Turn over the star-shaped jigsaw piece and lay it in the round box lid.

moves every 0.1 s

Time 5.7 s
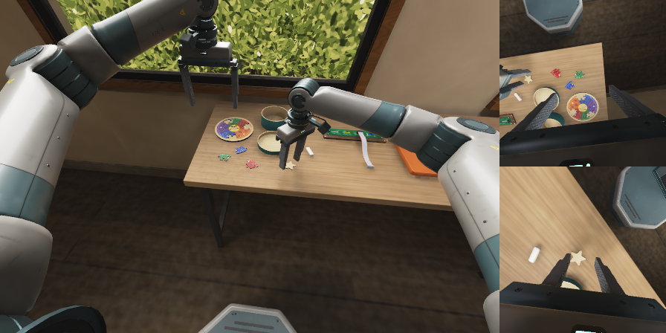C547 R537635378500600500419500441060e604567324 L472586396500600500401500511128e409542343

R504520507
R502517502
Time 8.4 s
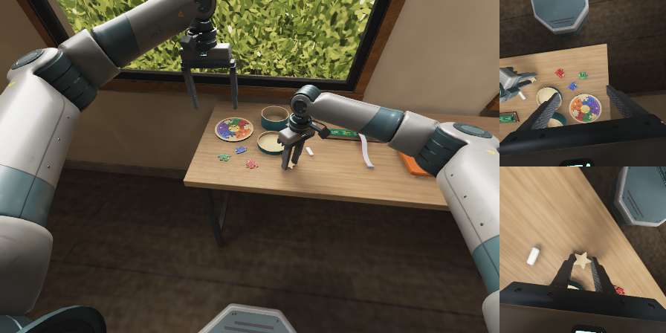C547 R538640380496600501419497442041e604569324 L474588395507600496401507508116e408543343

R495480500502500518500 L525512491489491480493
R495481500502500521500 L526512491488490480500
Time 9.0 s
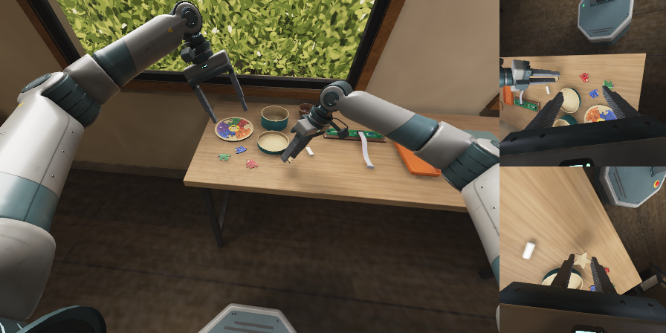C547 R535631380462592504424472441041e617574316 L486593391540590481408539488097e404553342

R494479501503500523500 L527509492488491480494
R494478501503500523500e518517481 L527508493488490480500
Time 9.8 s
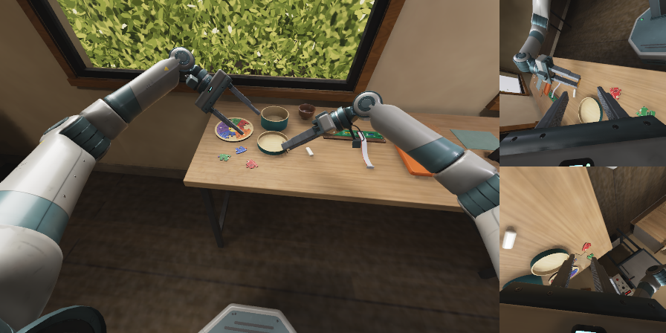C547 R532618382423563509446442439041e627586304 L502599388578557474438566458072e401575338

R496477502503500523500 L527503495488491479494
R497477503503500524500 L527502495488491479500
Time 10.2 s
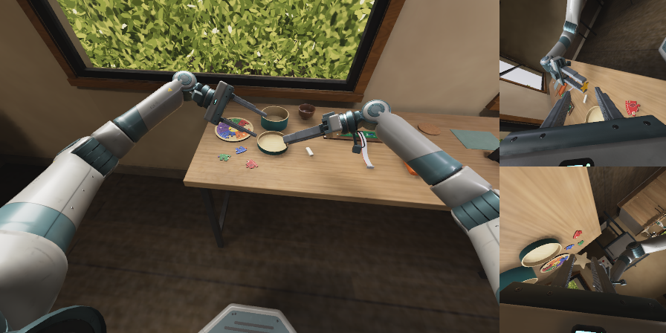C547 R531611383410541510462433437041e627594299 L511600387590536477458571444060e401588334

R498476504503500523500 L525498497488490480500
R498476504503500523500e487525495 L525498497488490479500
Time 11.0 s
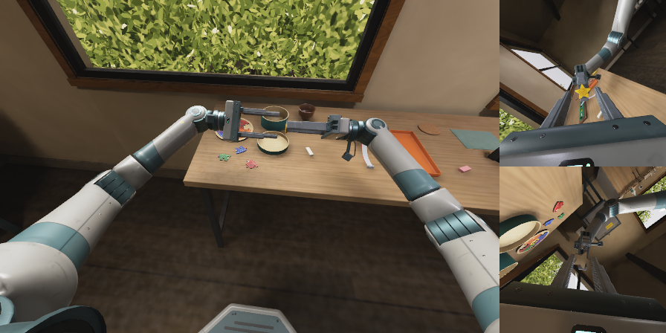C547 R530600386401500512492426433041e619609296 L524599386599501489491567427060e407609325

hold
hold
hold
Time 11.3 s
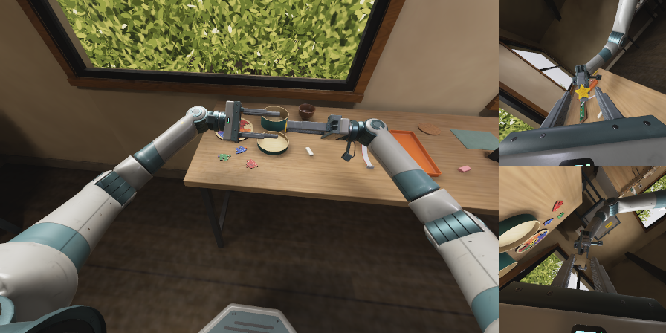C547 R530600386401500512492426433041e619610296 L524599386599501489491567426060e407609325

hold
L500498498
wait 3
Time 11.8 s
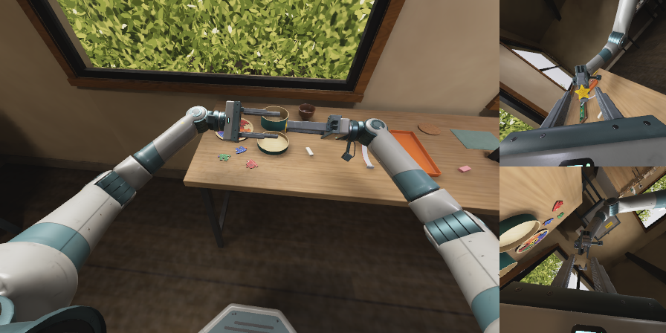C547 R530600386401500512492426433041e619610296 L524599386599501489491567426060e407609325

L508498498
L516498498
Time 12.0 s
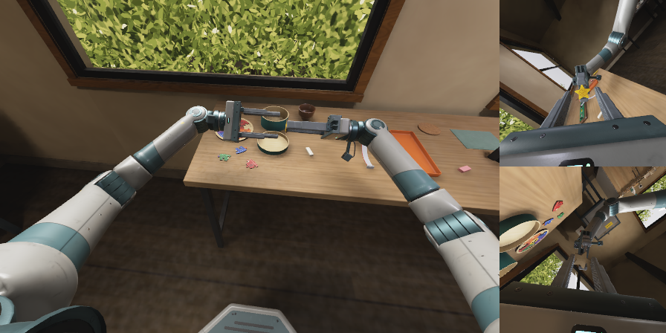C547 R530600386401500512492426433041e619610296 L525599386599501489491567426060e407609325

L521498498
L520499498
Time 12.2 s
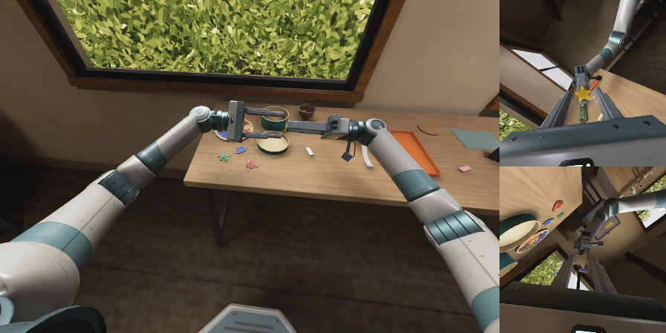C547 R530600386401500512492426433041e619610296 L528598386599500489491567426060e410609326

L513499498
hold
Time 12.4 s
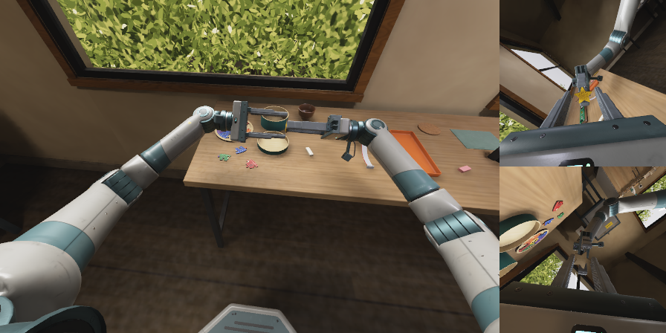C547 R530600386401500512492426433041e619610296 L531598385599501489491567426060e411609326

hold
L500499499500500500460
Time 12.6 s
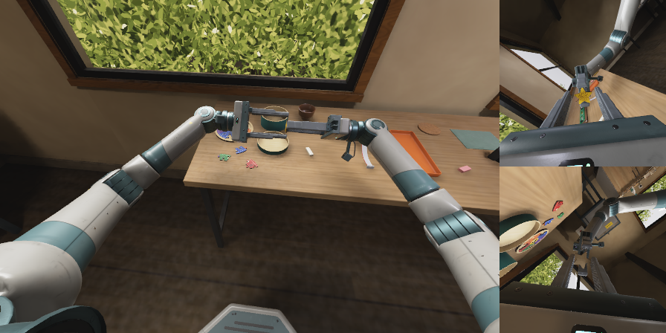C547 R530600386401500512492426433041e619610296 L531598385599501489491567426060e412609327

L500499499500500500460
L500499499500500500460
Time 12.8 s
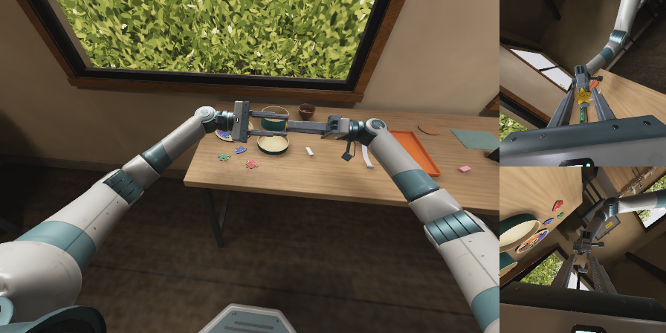C547 R530600386401500512492426433041e619610296 L531598385599501489491567426043e412609327

L500498499500500499490
L499498499500500499490
L499498499500500500490
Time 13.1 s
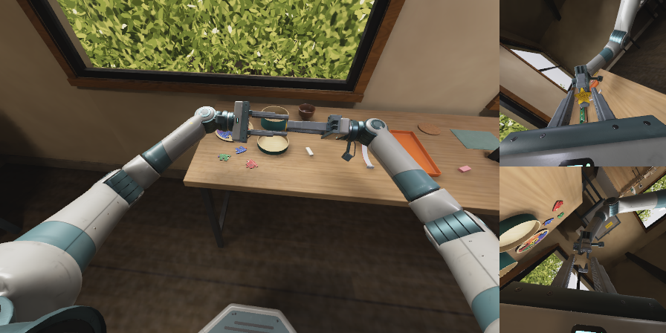C547 R530599386401500512492426433041e619609296 L531598385599500489491567426043e412609327

hold
hold
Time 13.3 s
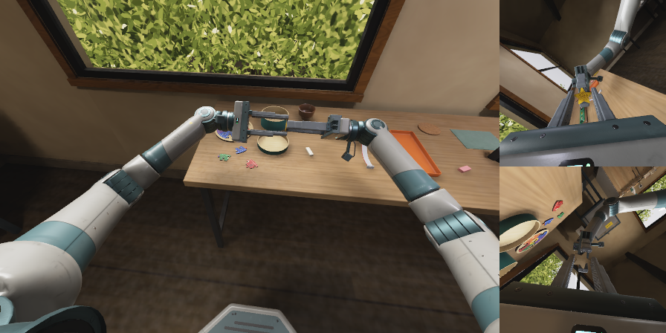C547 R530599386401500512492426433041e619610296 L531598385599501489491567426043e412609327

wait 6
L499498500
hold
hold
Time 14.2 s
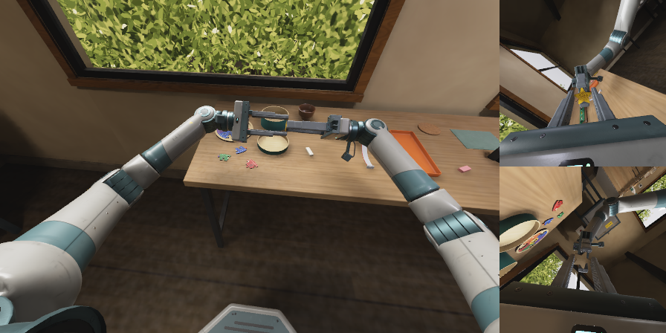C547 R530599386401500512492426433041e619610296 L531598385599501488491567426043e412609327

R500499499500499500519
hold
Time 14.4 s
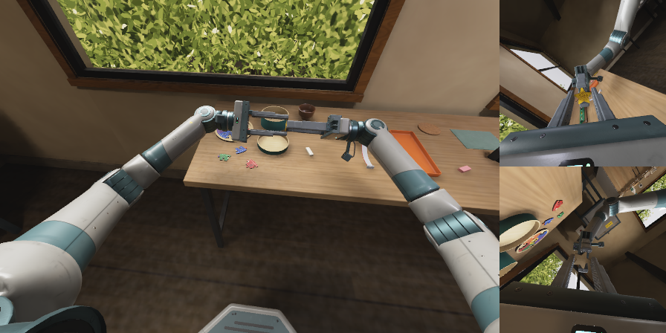C547 R530599386401499512492426433043e619610296 L531598385599501488491567426043e412609327

hold
R499498499
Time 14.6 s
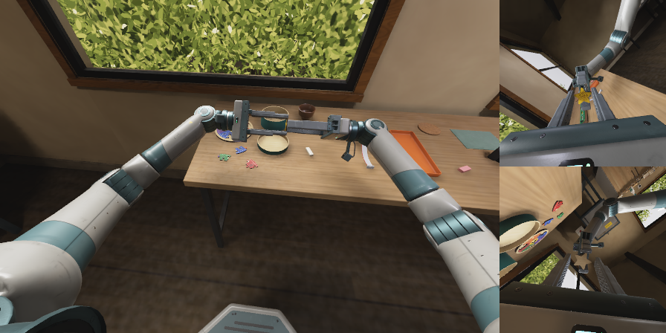C547 R530600386401499511493426433060e618610296 L531598386599501489491567426043e412609327

R502498498 L499500499
R516498496 L497501502503502505500
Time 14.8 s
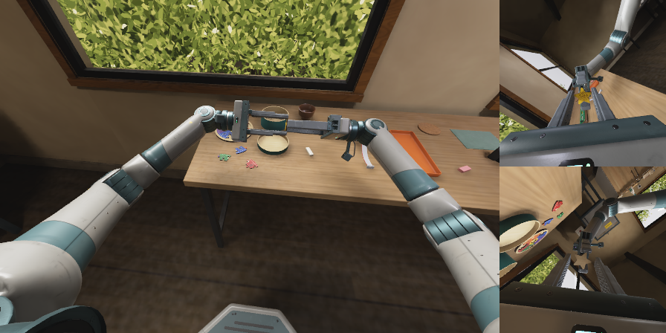C547 R530600386401500511493426433060e618610296 L531598386599501489491567426043e412609327

R534497494500500500540 L494504507506504510500
R551494492500500500540e522490488 L492506511509507516500
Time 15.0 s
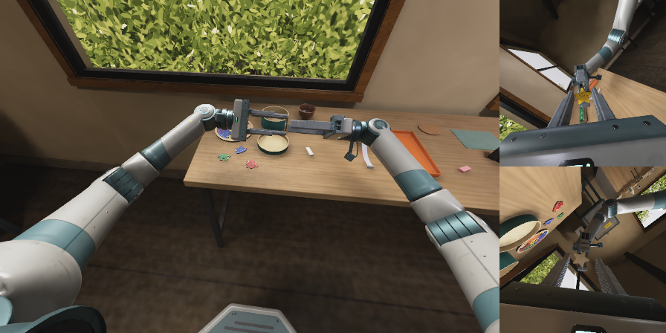C547 R534599386401500511493426433078e620609295 L531598386599504487488568428043e412607328

R560490489500500500540e527486486 L492509513510508520500
R559486488500500500528 L493510514511508521500
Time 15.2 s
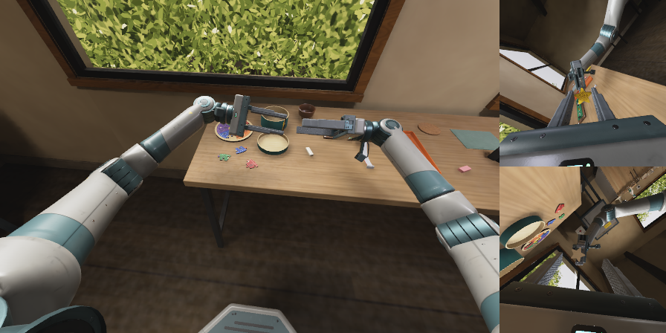C547 R543598384401500511493426434100e625607293 L529600388598514483478570432043e412601332

R554483488 L494511514511508522500
R544482489 L494512514512508522500
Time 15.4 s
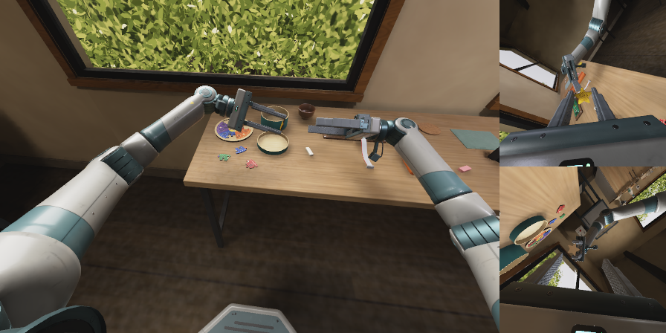C547 R552596383401499512493426434100e629605290 L528602391595526480467571438043e414594336

R534483490 L495513514512509522500
R522487492 L496514514512509522500
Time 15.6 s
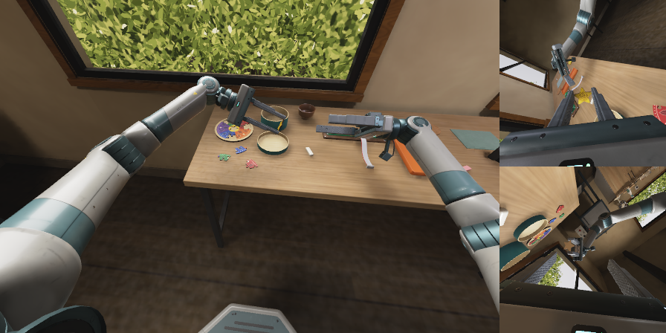C547 R558593381401500512493426434128e631603289 L528604393590538478456571444043e417588339

L497514514511509523500
L497515513511508523500
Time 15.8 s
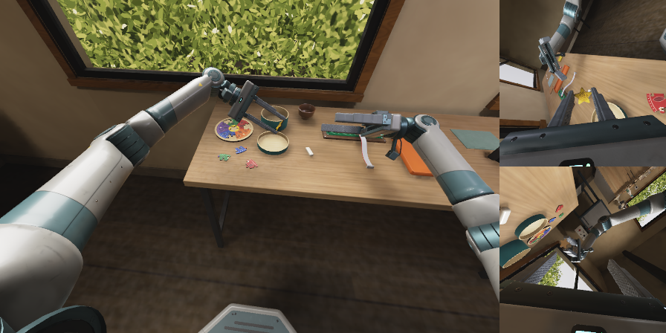C547 R561592380401500512493426434128e633602288 L527606395584550476446568451043e421582342

L497515513512508522500
L497516512512508522500
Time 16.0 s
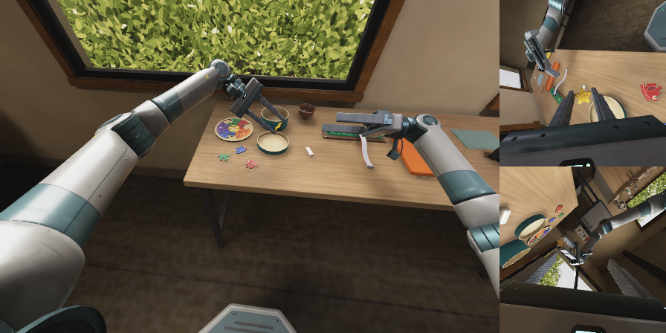C547 R561592380401499511493426434128e633602287 L527609398576561476436563457043e426576344

L497516512512509522500
L497516512512509522500
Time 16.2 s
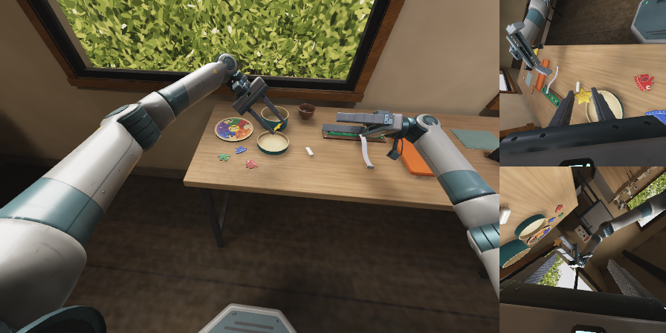C547 R561592380401499511493426434128e633602287 L527612400567570477427558464043e431571346

L497516511512509522500
L496517511512508522500
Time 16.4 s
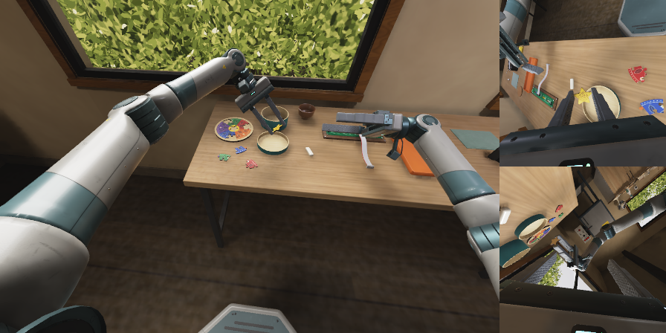C547 R561592380401499511493426434128e633602287 L527615402557579478419551472043e437567347

L496517510512508522500
L495517509512508522500
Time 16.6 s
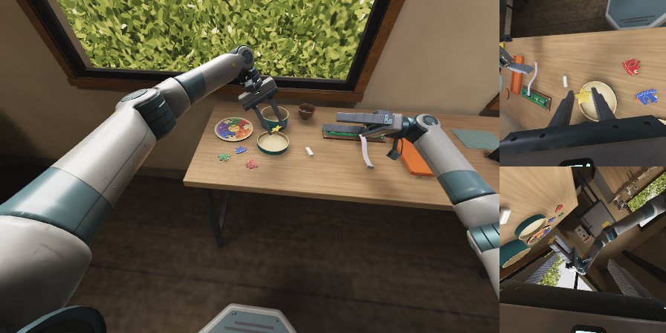C547 R561592380401499511493426434128e633602287 L526617403547586481412543478043e443563348

L495517509512509522500
L495517508512509522500
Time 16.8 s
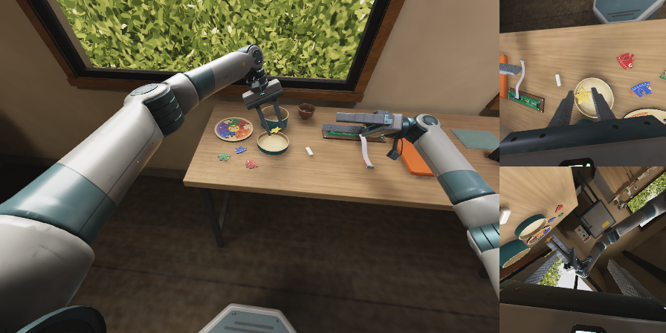C547 R561592380401499511493426434128e633602287 L525620405535592485407533485043e449560348

L495517507512509522500
L495517506512508522500
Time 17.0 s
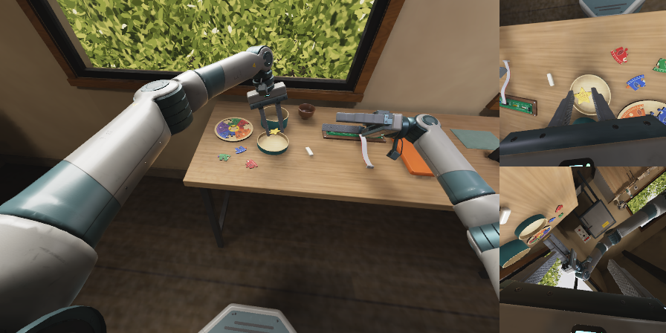C547 R561592380401499511493426434128e633602287 L525623406524597489403523491043e454558347

L494517506511508521500
L495518505509507517500
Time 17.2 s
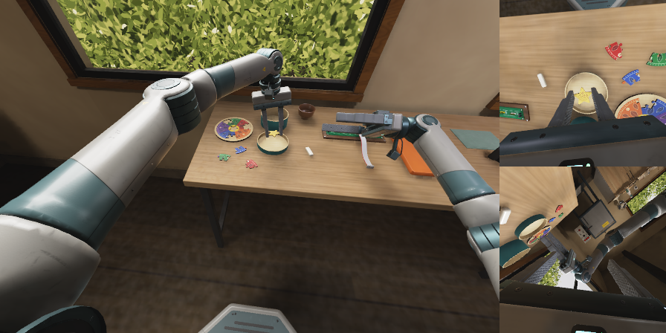C547 R561592380401499511493426434128e633602288 L524626407512599494401512497043e460557347

L496519503507505513500
L497515501
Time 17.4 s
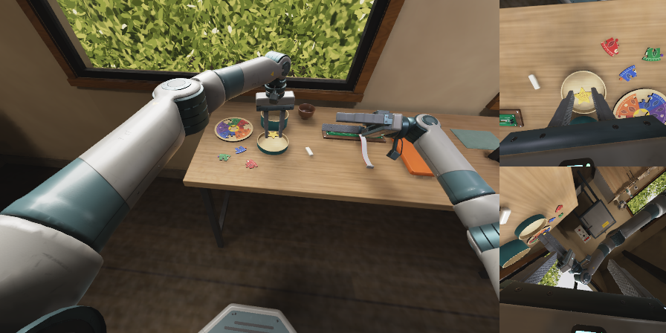C547 R561592380401499511493426434128e632602288 L524629408503600498400503500043e464558346

hold
hold
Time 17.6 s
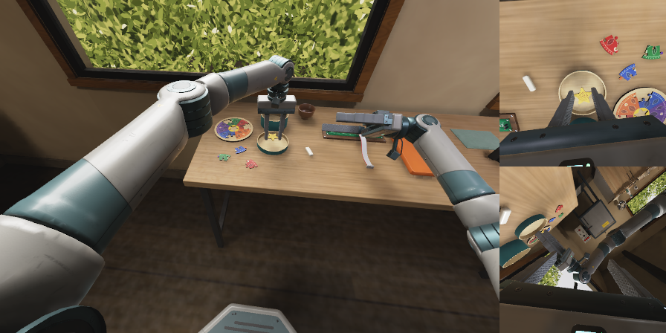C547 R561592380401499511493426434128e632602288 L523632409500600500400500501043e466558345

hold
hold
L499499498
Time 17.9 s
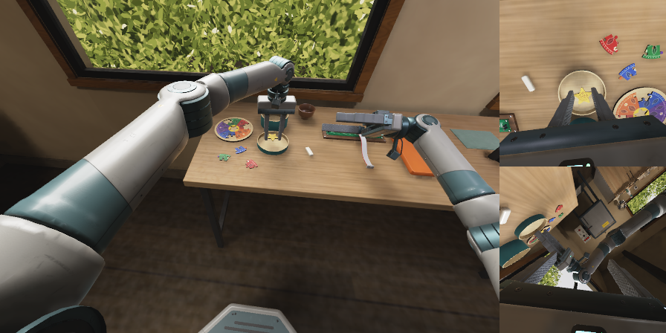C547 R561592380401499511493426434128e633602288 L523632409500600500400500501043e466558345

hold
R498499499
L499500497
hold
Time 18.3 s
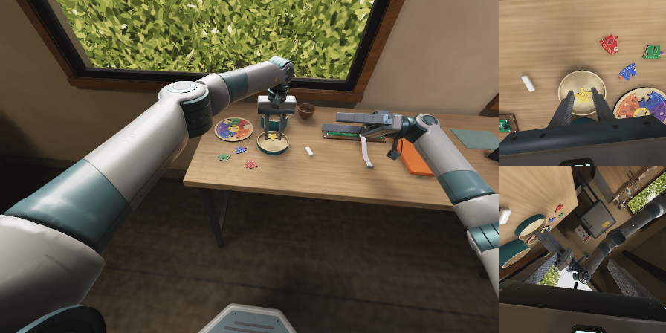C547 R561592380401499511493426434128e633602288 L524632409500600500400500501043e466558345

hold
L498499498
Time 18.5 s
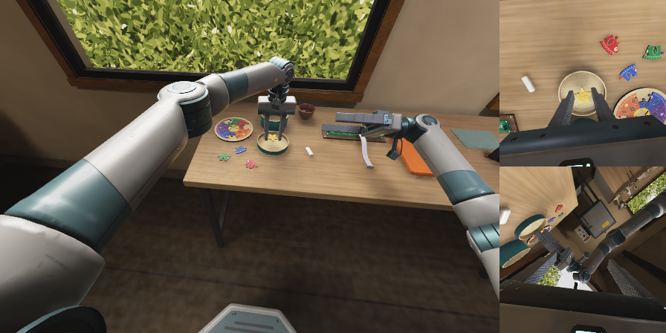C547 R561592380401499511493426434128e633602288 L524632408500600500400500501043e465559345

hold
hold
L499507499
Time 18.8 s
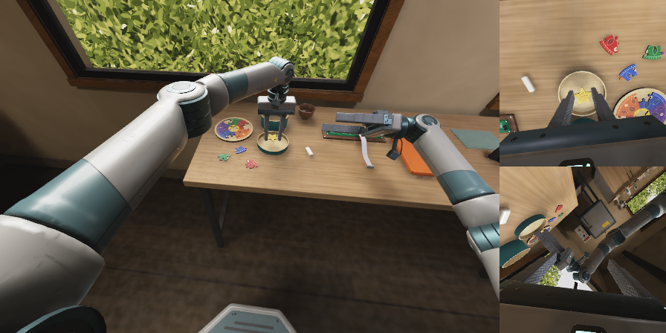C547 R561592380401499511493426434128e632602288 L523632408500600500400500501043e465559345

L499515499
L499520499
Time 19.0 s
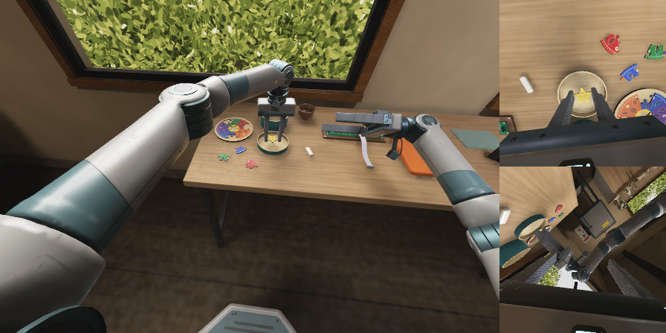C547 R561592380401499511493426434128e633602288 L524635409500600500400500501043e466560345

L498520499
L499517498
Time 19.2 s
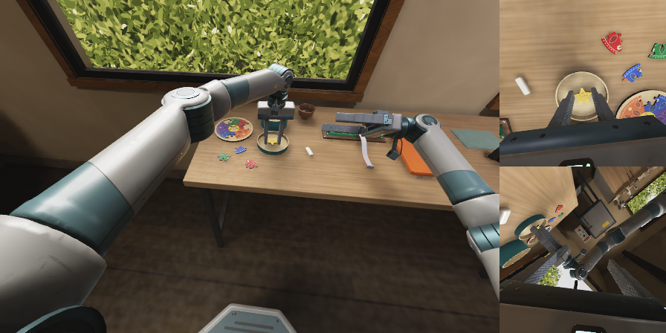C547 R561592380401499511493426434128e632602288 L523638409500600500400500501043e467562345

R498498499 L499512498
L499507498
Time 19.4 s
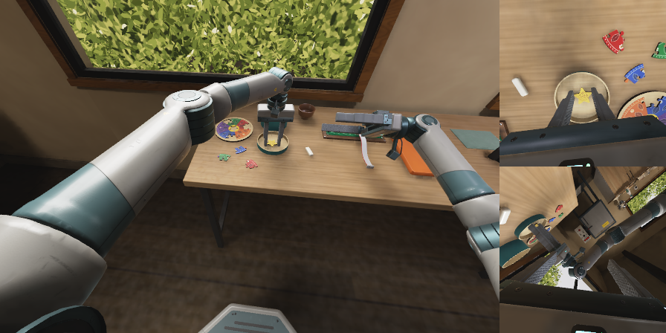C547 R561592380401499511493426434128e632602288 L523640409500600500400500501043e467563345

hold
hold
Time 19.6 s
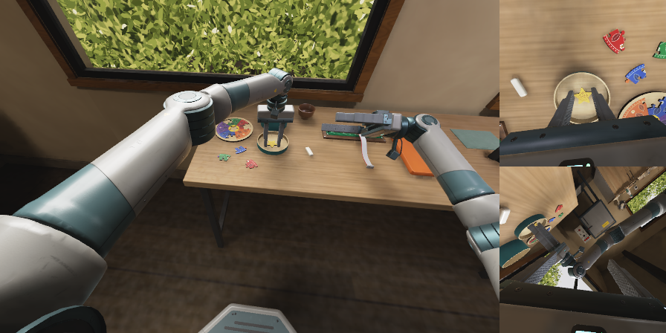C547 R561592380401499511493426434128e632602288 L524641409500600500400500501043e467563345

R499499499
hold
hold
hold
L499498498500500500515
L499498498500500500514
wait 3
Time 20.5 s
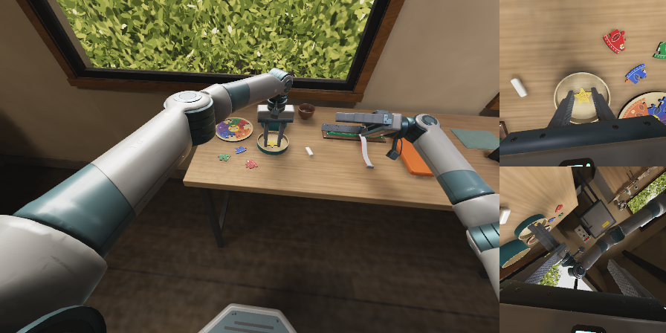C547 R561592380401499511493426434128e632602288 L524641409500600500400500501043e467563345

hold
L498496498
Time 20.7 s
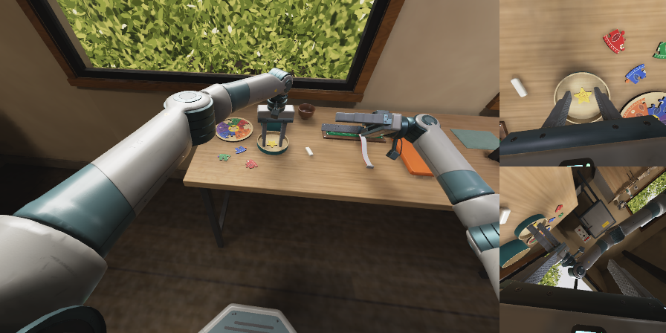C547 R561592380401499511493426434128e632602288 L524641409500600500400500501057e467563345

L498485498
L498470498
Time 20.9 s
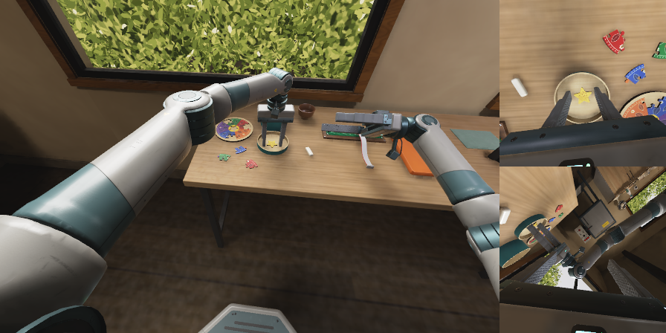C547 R561592380401499511493426434128e632602288 L523640408500600500400500501057e467563345

L498453496
L498441494
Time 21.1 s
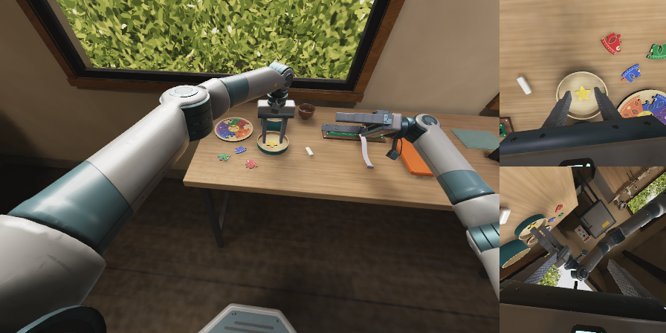C547 R561592380401499511493426434128e632602288 L524634408500600500400500501057e465560345

L497438491
L498439489500500500540
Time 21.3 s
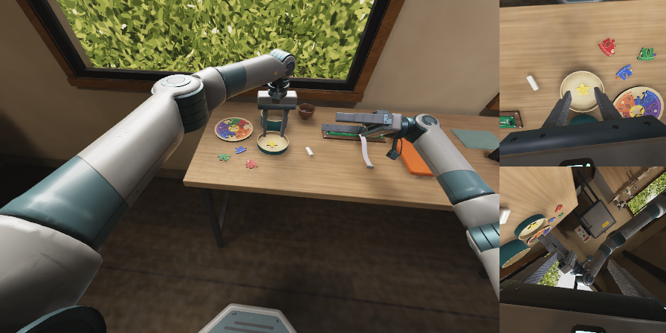C547 R561592380401499511493426434128e632602288 L523624407500600500400500501057e463554346

L498447487500500500540
L497455487500500500540
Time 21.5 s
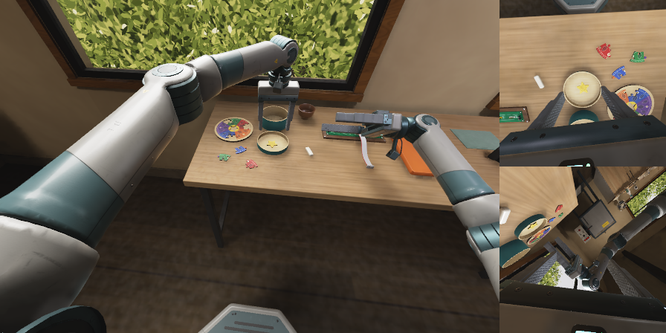C547 R561592380401499511493426434128e632602288 L523615406500600500400500501097e461549347

L497470489500500500531
hold
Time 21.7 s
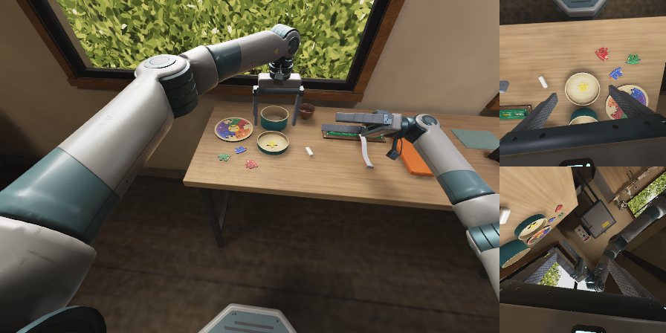C547 R561592380401499511493426434128e632602288 L523609404500600501400500501128e459546347

hold
L499497498
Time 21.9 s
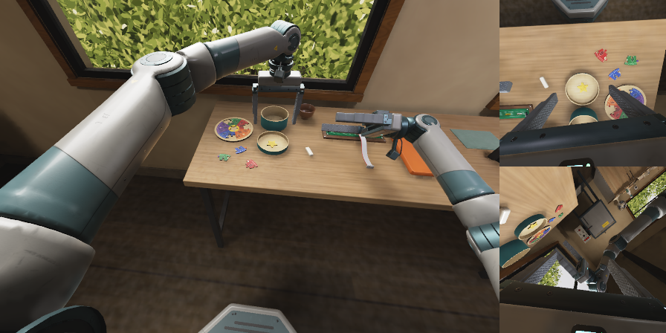C547 R561592380401499511493426434128e632602288 L523608404500600501400500501128e458545347

hold
hold
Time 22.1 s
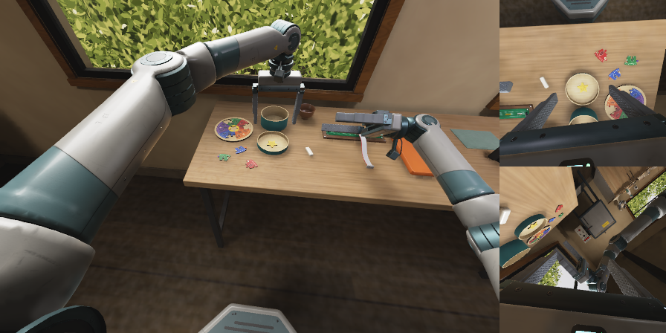C547 R561592380401499511493426434128e632602288 L523608403500600500400500501128e458545347

hold
hold
L499499500
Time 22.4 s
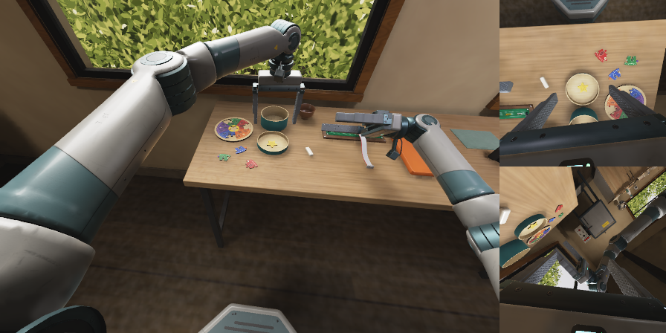C547 R561592380401499511493426434128e632602288 L523608403500600500400500501128e458545347

hold
hold
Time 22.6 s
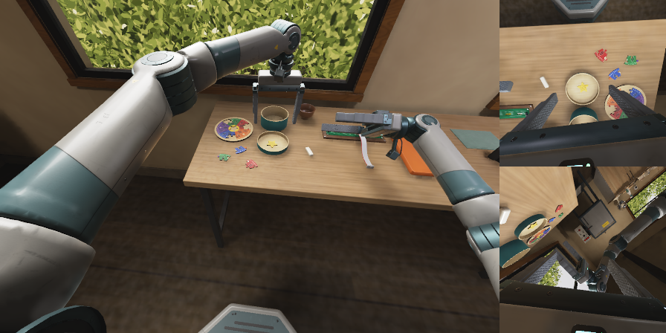C547 R561592380401499511493426434128e632602288 L523608404500600500400500501128e459545347

hold
hold
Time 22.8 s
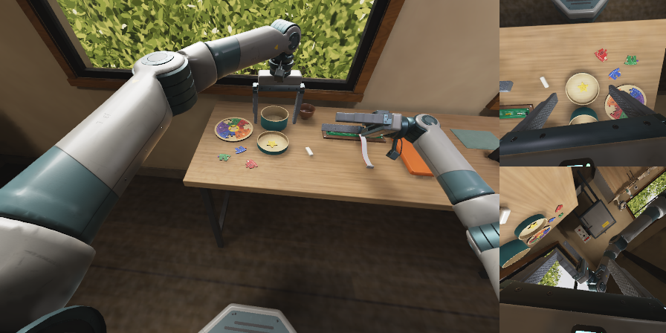C547 R561592380401499511493426434128e632602288 L523608404500600500400500501128e459545347

hold
hold
